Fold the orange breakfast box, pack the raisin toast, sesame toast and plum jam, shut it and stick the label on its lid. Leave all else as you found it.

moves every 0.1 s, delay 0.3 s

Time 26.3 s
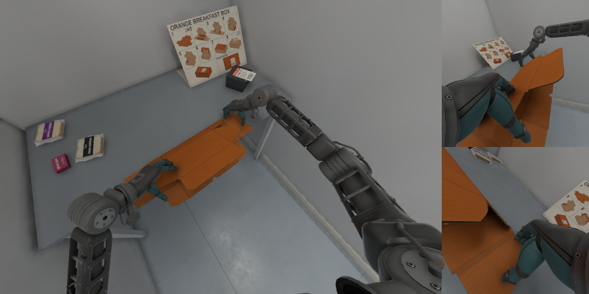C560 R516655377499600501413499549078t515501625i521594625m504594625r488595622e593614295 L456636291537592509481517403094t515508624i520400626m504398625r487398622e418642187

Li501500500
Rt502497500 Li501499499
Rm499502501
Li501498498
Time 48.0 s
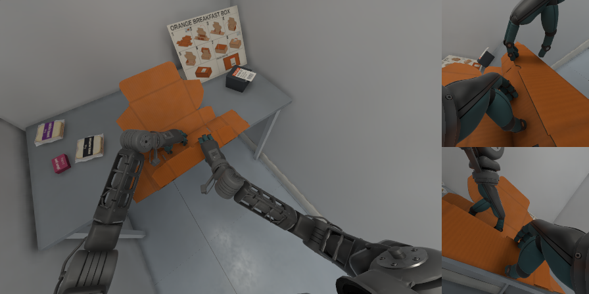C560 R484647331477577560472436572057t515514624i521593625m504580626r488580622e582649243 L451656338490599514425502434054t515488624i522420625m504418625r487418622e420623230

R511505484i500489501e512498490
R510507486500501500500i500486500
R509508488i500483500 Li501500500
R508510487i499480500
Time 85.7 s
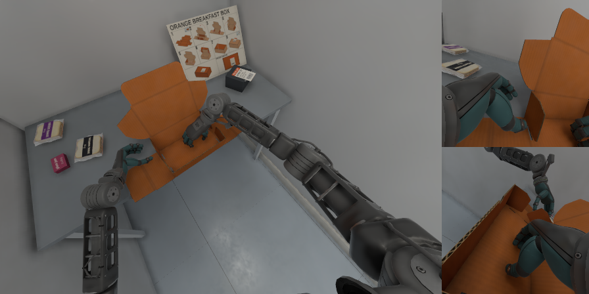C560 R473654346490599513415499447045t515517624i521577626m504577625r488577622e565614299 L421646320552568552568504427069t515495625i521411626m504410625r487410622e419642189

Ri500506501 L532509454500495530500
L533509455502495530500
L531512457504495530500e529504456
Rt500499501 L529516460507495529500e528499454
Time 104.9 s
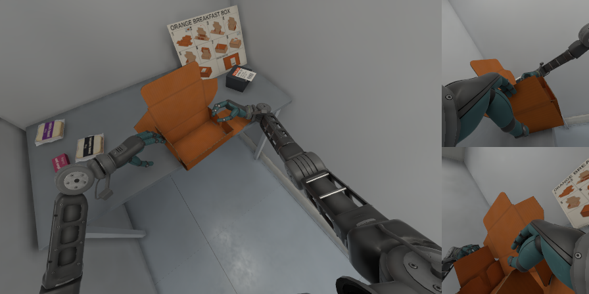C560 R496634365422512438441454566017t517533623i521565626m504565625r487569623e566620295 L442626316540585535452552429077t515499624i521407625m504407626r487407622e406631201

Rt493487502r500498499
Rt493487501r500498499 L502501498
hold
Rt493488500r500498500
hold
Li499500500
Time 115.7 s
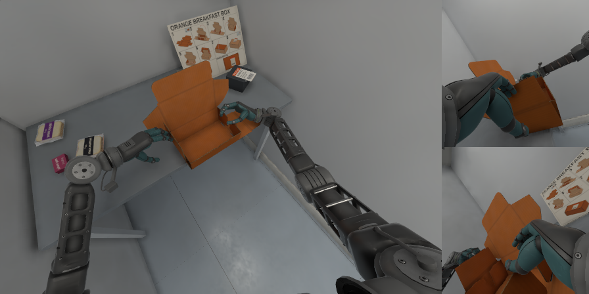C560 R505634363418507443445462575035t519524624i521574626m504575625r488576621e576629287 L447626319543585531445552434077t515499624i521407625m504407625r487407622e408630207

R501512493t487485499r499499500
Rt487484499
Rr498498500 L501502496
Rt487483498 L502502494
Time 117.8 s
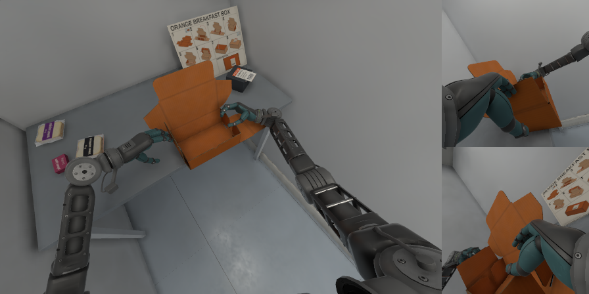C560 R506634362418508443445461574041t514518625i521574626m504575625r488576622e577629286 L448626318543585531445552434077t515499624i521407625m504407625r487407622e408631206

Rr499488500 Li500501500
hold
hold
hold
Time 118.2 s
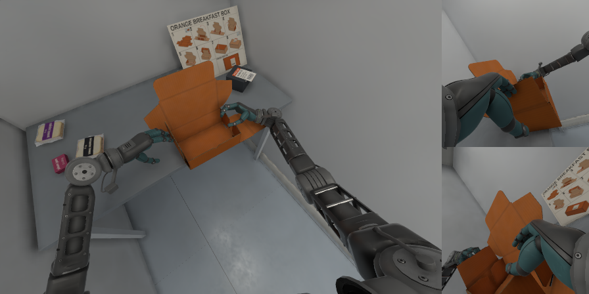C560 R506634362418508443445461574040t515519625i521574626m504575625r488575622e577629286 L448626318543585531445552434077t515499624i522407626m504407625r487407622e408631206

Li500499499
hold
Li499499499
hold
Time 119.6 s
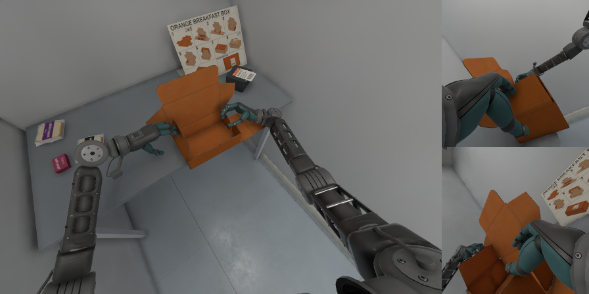C560 R506634362418508443445461574040t516519625i521574626m504575625r489565622e577629286 L453627327541588525433547443076t515499624i521408625m504407625r487407622e410626219

L513518510496500507500
L510521508500500501500
L507523505503499495500
L504517501
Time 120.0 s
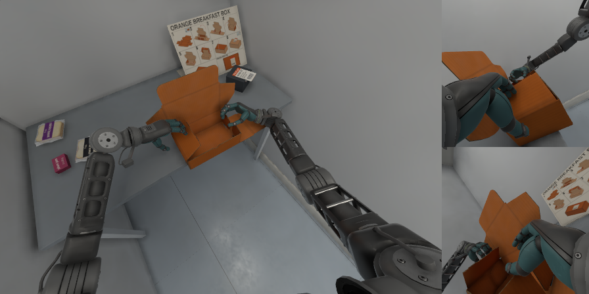C560 R506634362418508443445461574040t516519625i521574626m504575625r489565622e577629286 L458632332531593520426537444077t515499624i521407626m504407625r487407622e413622227

Li500501500m500499501
L500502498500500500500i500501499
L500502497
hold
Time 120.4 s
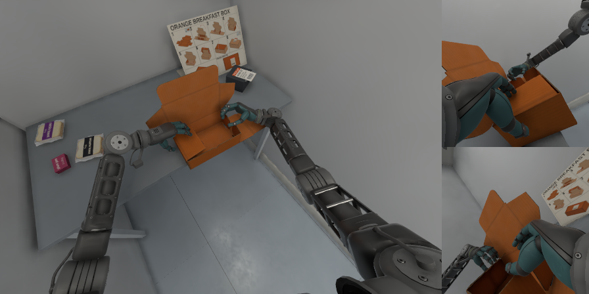C560 R506634362418508443445461574040t516519625i521574626m504575625r489565622e577629286 L460638335535591523428542444077t515499624i521406626m504408625r487407622e416625226

Lt500495500i500505500m500504500r500505500
L503504498t500487500i500513500m500512500r500512500
L504507499i500513500r500512500
L504509499498500501500t500489500i500512500m500512500r500512500
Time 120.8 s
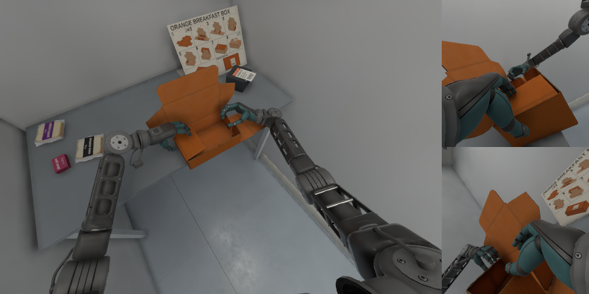C560 R506634362418508443445461574040t516519625i521574626m504575625r489565622e577629286 L459638335535591523428542445076t515498624i521408625m504407625r487408622e416625226

L503509498497500504500t500502500i500512500m500512500r500512500
L503508498496500506500i500510500m500512499r500507500
L504507498496500507500i500505500m500511499r500505500
L502506498495500506500t500490499i500500499m500499499r500501500
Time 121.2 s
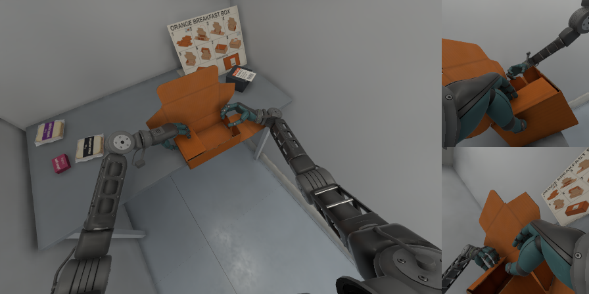C560 R506634362418508443445461574040t516519625i521574626m504575625r489565622e577629286 L460640335533592521427539444052t515488624i521424625m504419626r487424622e417624227

L500507497495500507500i500499500m500496500
L499507496495500507500t500489500i500502500m500500499r500502500
L500506497496500507500t500493500i500505500m500502500
L500507497495500506500t500494500i500506499m500504500
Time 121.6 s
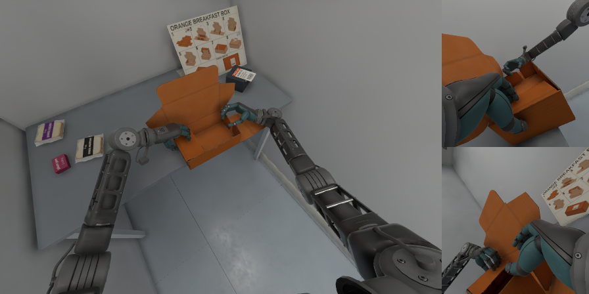C560 R506634362418508443445461574040t516519625i521574626m504575625r489564622e577629286 L461642335525596516424529442047t515487624i521428625m504423625r487428622e416622230

L500508497495500507500t500494500i500506499
L499508497495500507500t500493500i500506499m500502500r500503499
L500507496496500507500m500502499
L499507496496500507500t500494499i499505499m500502500
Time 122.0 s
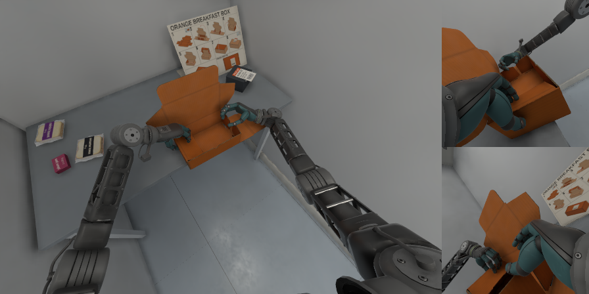C560 R506634362418508443445461574040t516519625i521574626m504575625r489564622e577629286 L460644335516598510422518441040t515484624i521430625m504426625r487429622e416619232

L499507496495500507500t500494499i499505499m500503500
L499508496495499507500i500505499
L499507496495499506500i500505500
L499506496497500504500i500505500m500501500
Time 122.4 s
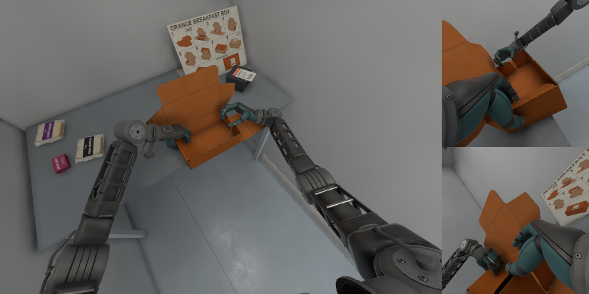C560 R506634362418508443445461574040t516519625i521574626m504575625r489564622e577629286 L459646335506600504420507440033t515479624i521433625m504429625r487431621e417616235

Lt500497500m500502500
Lt500496500i500504499
Lt500495500i500505499m500503500
Lt500493499m500503500
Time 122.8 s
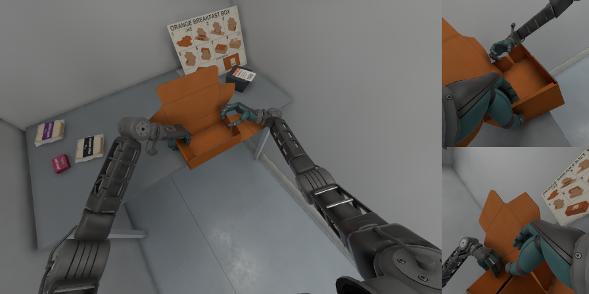C560 R506634362418508443445461574040t516519625i521574626m504575625r489564622e577629286 L459647335500600501420500440028t515477624i521437625m504431625r487431621e417615236

Lt500492499i500507499m500503500
L498504496503504502500t500490498i499508498m500503499
L497506496506508503500t500489498i499508498m500503499
L497506496507508500500t500488497i499508497m500503499r500501500
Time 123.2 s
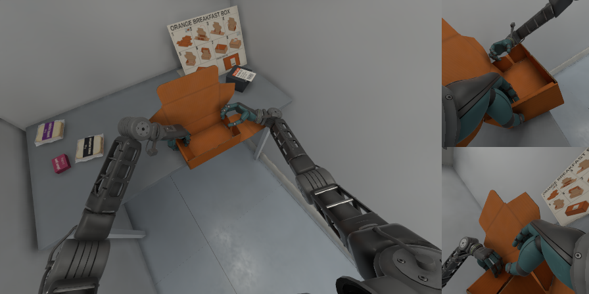C560 R506634362418508443445461574040t516519625i521574626m504575625r489564622e577629286 L459647335500600501420500440024t515476624i521438625m504434625r487431621e417615236

L497504496506504496500t500489498i500509498m500503500
L496503495506501492500t500488497i500510497
L496503495507500489500t500487497i500512496m500503499r500501500
L496503494508500486500t499486497i499515495m500505499
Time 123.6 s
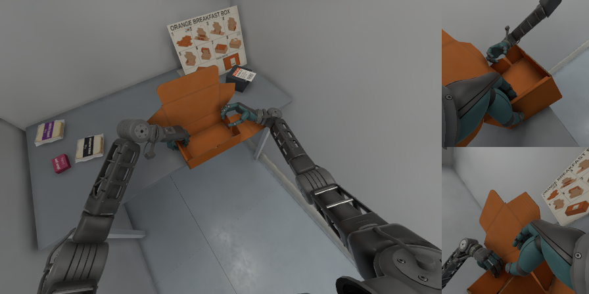C560 R506634362418508443445461574040t516519625i521574626m504575625r489564622e577629286 L458647335500600509415505447018t516472623i521440625m504438624r487432621e416616234

L496503494509500485500t500486496m500505498r500501500
L496502494509500485500t500485496i499516494m500506498r500502500
L496502494510500485500t501484495i499518493m501507497
L495501494509500486500
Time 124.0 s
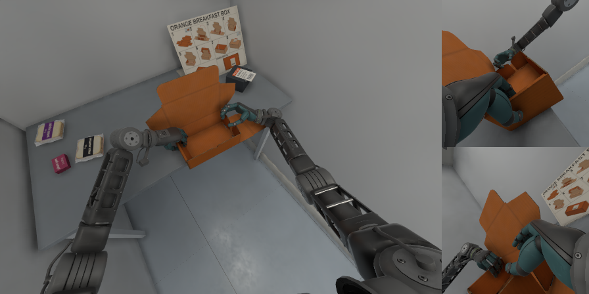C560 R506634362418508443445461574040t516519625i521574626m504575625r489564622e577629286 L457647334517597519418525448015t515469623i521439626m504438625r487433621e415622228

L495501494508500488500t501483495i500520492m501508496r500502500
L496501496505500492500
Lt502482494i500522490m500510495r500503499
hold
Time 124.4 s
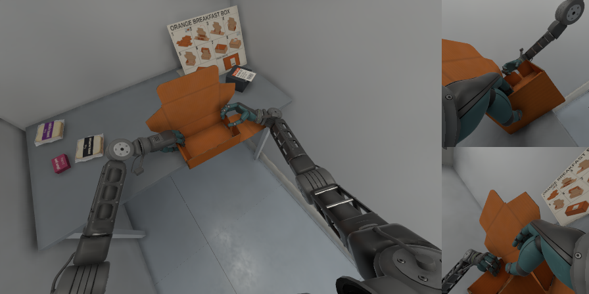C560 R506634362418508443445461574040t515519625i521574626m504575625r489564622e577629286 L456647333534589530424545452014t515467622i520438626m504437625r487435621e416628222

L499500496t501481494i496523490m500511495
Lt500480493
Lt501479492i498522490m500510495r501503500
L498500497502500496500t505478492i504522490
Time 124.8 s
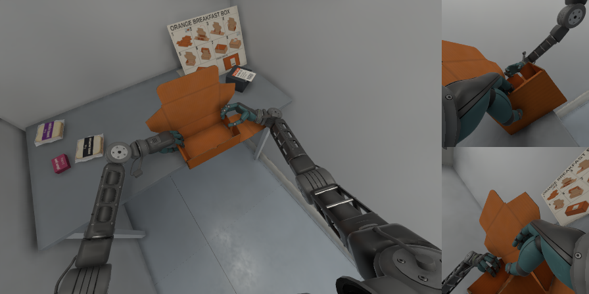C560 R506634362418508443445461574040t515519625i521574626m504575625r489564622e577629286 L456647334536588531426547453012t516467622i522441625m504439625r487436621e416628221

L497500497504500493500
L497499496505500492500t505476491i503522490m501510496r500503499
L498499496504500494500
L499499496503500496500t504475490i500523489m501510495r500504499
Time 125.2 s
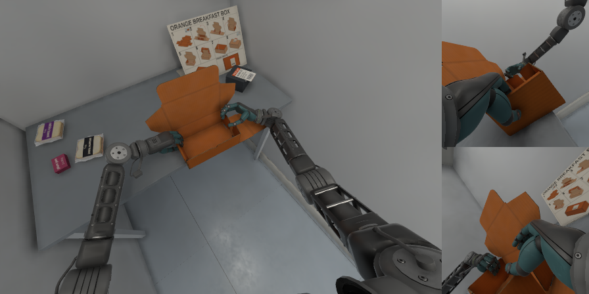C560 R506634362418508443445461574040t515519625i521574626m504575625r489564622e577629286 L456647333540586533427551454010t514466622i519442625m504440624r488437621e417629220

Lt504473489
hold
Lt505471487i500524488m500510494r500504499
L498499497
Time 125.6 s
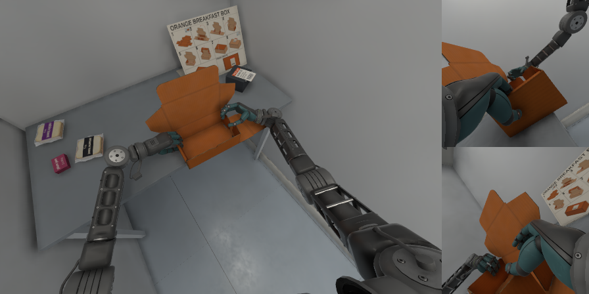C560 R506634362418508443445461574040t515519625i521574626m504575625r489564622e577629286 L456647333543583535430556456009t514466623i519443625m504441624r488438621e418631219

L500499498497500504500t506470486i500525487m500511494r500505498
L503501499489500517500
L505502500484500526500t505469485i499525487m501511494
L505504500483500527500t506466484i499526487m501513494
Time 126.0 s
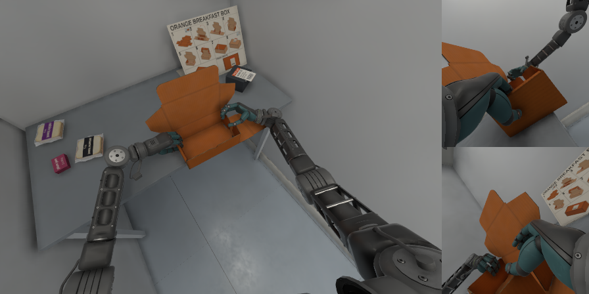C560 R506634362418508443445461574040t515519624i521574626m504575625r489564622e577629286 L456647333541585534428553455008t515466622i521443624m504441624r488438621e417630220

L504506499484500524500
L503509499485499522500t505465483m501510496
L502511498487499520500t505463482i499523488m502508497r500501500
L501513497488500518500
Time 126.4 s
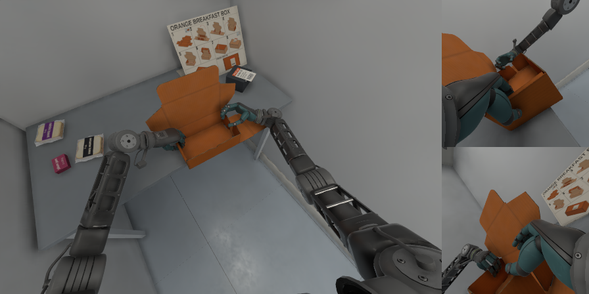C560 R506634362418508443445461574041t515518625i521574626m504575625r489564622e577629285 L456647334508599514416514448005t515467623i520447623m503446621r488443619e414619231

L500514496490500515500t505461480i499520489m501505498
L500514496493500510500t505460479i498521489m500506498r500501500
L499513495496500505500
L498513494t505458478i498520491m500506499
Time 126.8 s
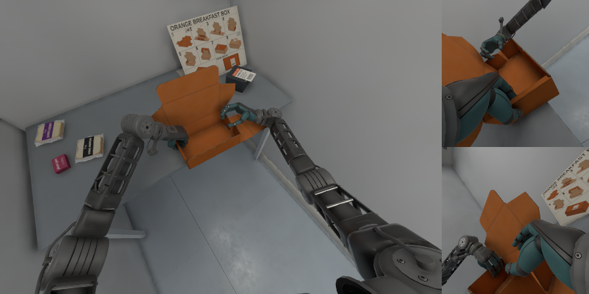C560 R506634362418508443445461574041t515518625i521574626m504575625r489564622e577629285 L457648334483599499416485447003t516467624i521449623m505448621r488443619e418611240

L498513494498500501500
hold
hold
L497512494500501498500t504464484i498516492m500505499r500501500
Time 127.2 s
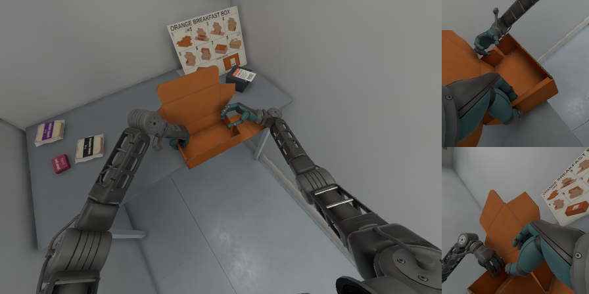C560 R506634362418508443445461574041t515518625i521574626m504575625r489564622e577629285 L457648335479598496417480447003t516468624i521450624m505449621r488444619e419609241

L496510494502501496500t501486495i499506497m500502499
L495508494502501495500t500501500i500499500m500499500r500499500
L495506494502501495500t500503500i500497500m500496500r500496500
L495504495503501494500t500505500i500496500m500495501r500494500
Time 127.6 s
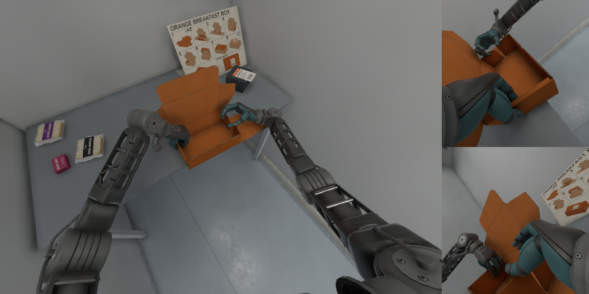C560 R506634362418508443445461574041t515518625i521574626m504575625r489564622e577629285 L457648335481598498416483448004t516469624i521450624m505449622r488445619e418610241

L495501495503501494500t499514500i500482500m500484502r500485502
L496499495503501494500t499516500i501473500m500475502r500480502
L498494496503500493500t499512500i499471499m500477502
L498478495503495491500t500505500i499487500m499488501r500491501
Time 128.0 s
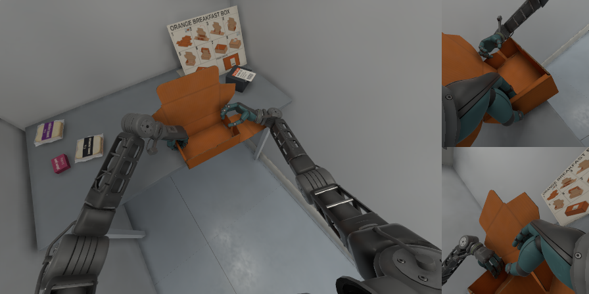C560 R506634362418508443445461574041t515518624i521574626m504575625r489564622e577629286 L455648334488599502415491448018t516475624i521442624m505441623r488437620e417613238

L496460492501489489500i499499501m499497501e485497491
L491454487500483487500r500498500
L487458483499479486500
L482473480499476485500
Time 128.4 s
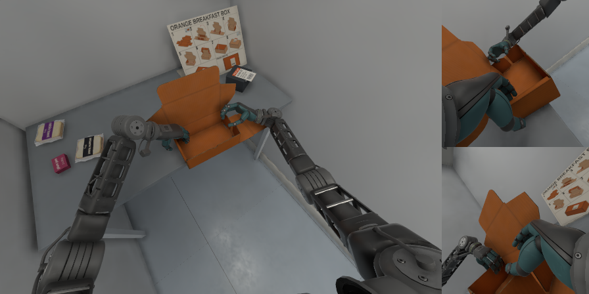C560 R506634362418508443445461574041t515518624i521574626m504575625r489564622e577629286 L454640333500600505418503442052t515486624i521418625m504420625r488421622e413613235

L478485478499474485500i500501500
L476495477499473485500
L476496477499473485500
L476496477499473485500
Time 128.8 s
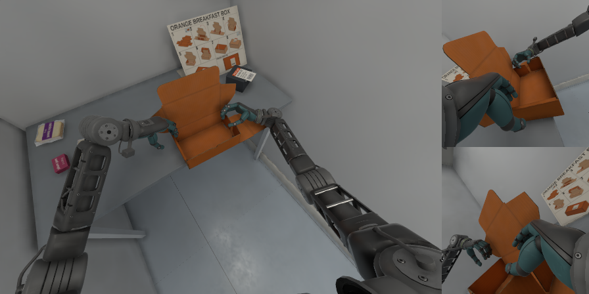C560 R506634362418508443445461574041t515518625i521574626m504575625r489564622e577629286 L448627327518598507443516420050t515486624i521420625m504420625r488420621e405617224

L477496477499473485500
L478497480498473485500
L479497486497474485500
L483496500496474485500
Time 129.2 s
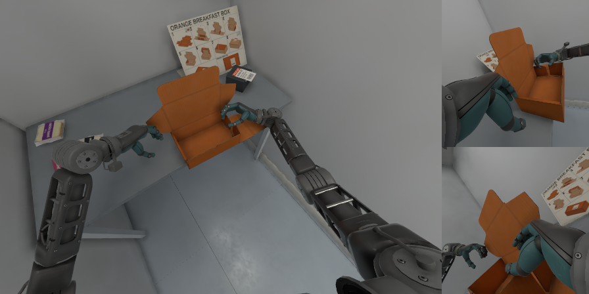C560 R506634362418508443445461574041t515518624i521574626m504575625r489564622e577629286 L439624320533593516481523405050t515486624i521421625m504420625r488420621e401624209

L486497514494475485500
L488498528494478486500
L489499536495482488500
L500500536497489493500
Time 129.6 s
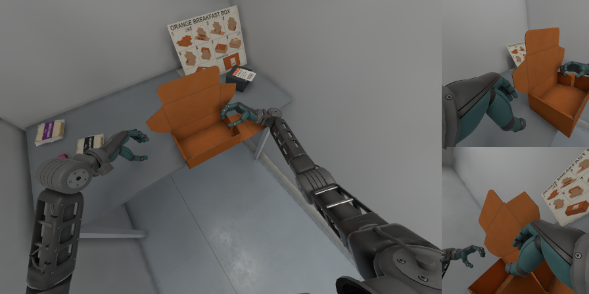C560 R506634362418508443445461574040t515519624i521574626m504575625r489564622e577629286 L432622320544586526521518404050t515486624i521421625m504420625r488420621e403628204

L513502529
L525503511502500502500
L529504492505502506500
L528506477509503510500
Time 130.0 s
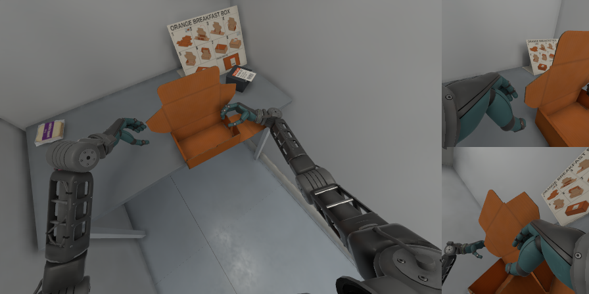C560 R506634362418508443445461574040t515518624i521574626m504575625r489564622e577629286 L432621335549582530539510408050t515486624i521421625m504420625r488420621e409626217

L526507472512503512500
L526509475517504515500
L527509481519505516500
L519508489514504512500i501501500
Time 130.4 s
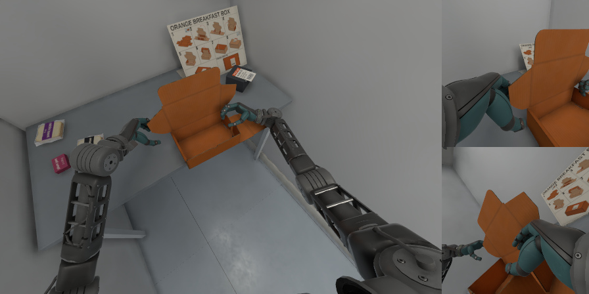C560 R506634362418508443445461574041t515518625i521574626m504575625r489563622e577629286 L442622330540583538534525409050t515486624i521420625m504420625r488420621e411631211

L509504494
hold
hold
hold
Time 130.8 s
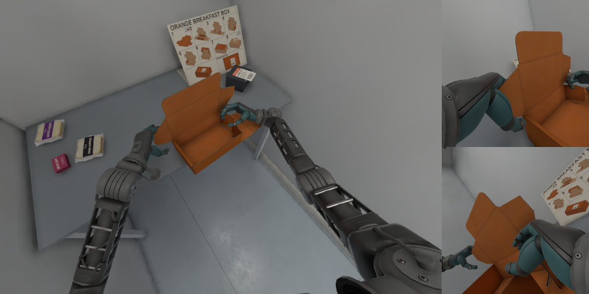C560 R506634362418508443445462574040t516519625i521574626m504575625r488564622e577629286 L449624326529580552524546415050t515486624i521421625m504420625r488420621e413636202

hold
L512504501510499506500
L524506506520498512500
L532507512522495514500
L529505519520491514500e558522503
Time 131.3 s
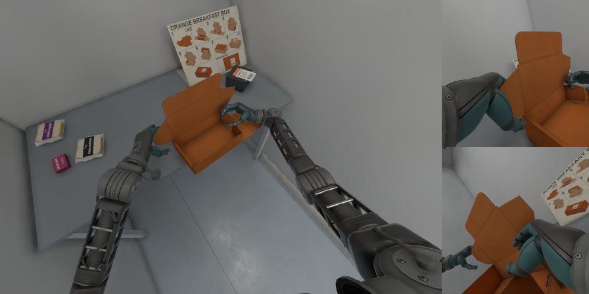C560 R506634362418508443445461574041t516518625i521574626m504575625r488563622e577629286 L449624327527579555523550417050t515486624i521421625m504420625r488420621e415637201

L524505524515489513500e556515511
L521507526511489512500e549508516
L516507526508490510500e537503519
L511507525506491509500e526499520
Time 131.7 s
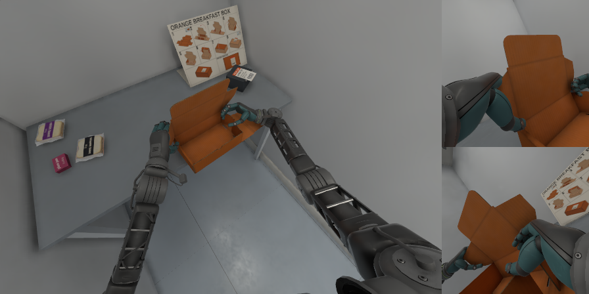C560 R507635362418508444446461575040t516519625i521574626m504573625r488564622e577629286 L458624335507563577520575437050t515486624i520421625m504420625r488420621e434645201

L506506523503493507500e513495520
Rt495496499 L503506520502495506500t498499500i500499500e503493519
Rt501500500 L499506517e497493517
L498507514t494498500e495493514
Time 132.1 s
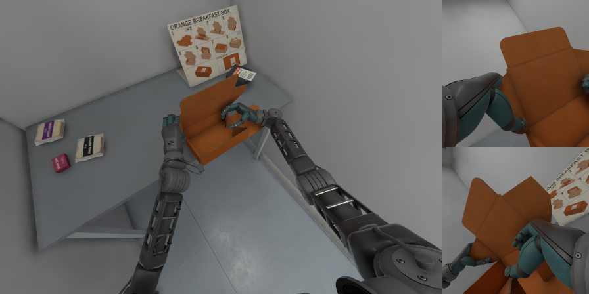C560 R507635362417508444446461574049t511510624i521574626m504574625r488567623e577630285 L461625345493556583519582446051t518487624i521421625m504420625r488420621e444645208

L499507510e494494510
Lt492497500e494496506
Lt491497500
Lt490497500
